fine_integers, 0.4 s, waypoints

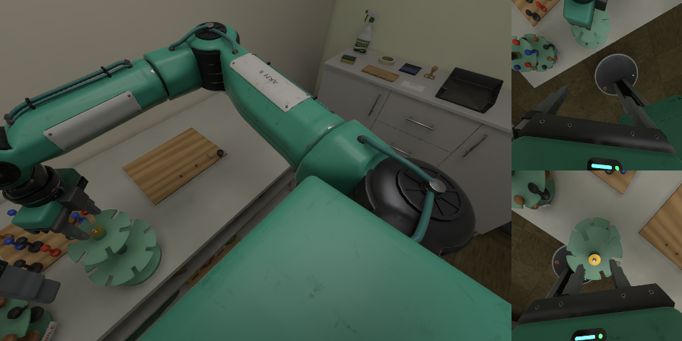R 508 60 264, 0 0 -100, 74 -67 0, 48. L 336 124 430, 0 0 -100, -61 -79 0, 110. Base. Camera 109 -53 687, 44 -45 -78, -71 -70 0
50758,6022,26393,28722,12686,70,4828,33617,12401,43009,29691,-10128,34,11000,0,0,0

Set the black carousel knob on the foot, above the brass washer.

55193,-7002,23245,29283,11406,60,4828,33647,12328,42997,29707,-10134,22,11000,-3,-9,1
